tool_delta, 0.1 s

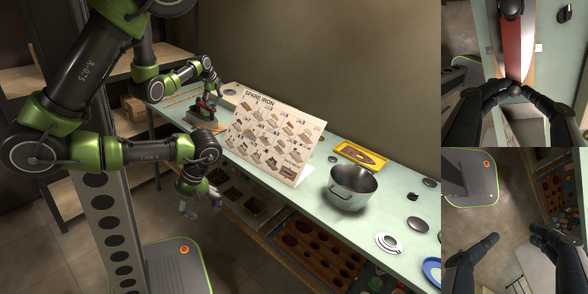R -21 623 535, 29 95 11, 89 -31 33, 49, tips 0 -34 146, 12 32 147, -12 32 147. L -15 630 1241, -1 100 0, 82 0 57, 16, tips 0 18 144, 12 -13 145, -12 -15 146. Base. Camera 775, 3 59 81, 100 -4 0

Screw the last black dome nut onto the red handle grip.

R500500500500500500501t500500500i500500500m500500500 L500500499500500564485t500491497i500507497m500509496 B500500500
